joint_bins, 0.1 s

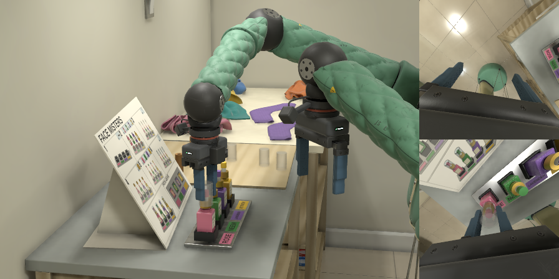R joints 114 -2 -105 89 115 -76 111, 652 301 119, 0 -1 -100, -45 -89 1, 32. L joints 110 97 -76 134 113 -116 77, 395 518 236, 0 0 -100, 57 -82 0, 110. Torso joints 492. Camera 371 1767 642, 18 -95 -26, -98 -18 -1

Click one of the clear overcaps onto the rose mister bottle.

127 128 127 128 127 129 128 50 128 128 128 128 128 128 128 255 128
